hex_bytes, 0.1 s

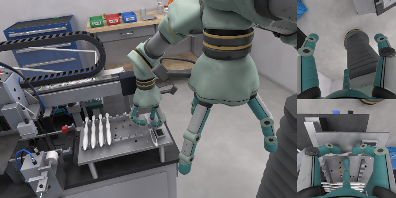R -33 454 564, 0 100 0, -29 0 -96, 30, tips 0 -23 133, 19 12 133, -20 12 133. L 93 248 259, 0 100 0, -22 0 98, 142, tips 0 82 147, 71 -41 147, -71 -41 147. Camera 1369, -5 53 85, 100 9 0

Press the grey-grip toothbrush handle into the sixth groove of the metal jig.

7FE7FA81C800800800CA3800800800800800800800800800800800800800800800000800800800800800800800800800
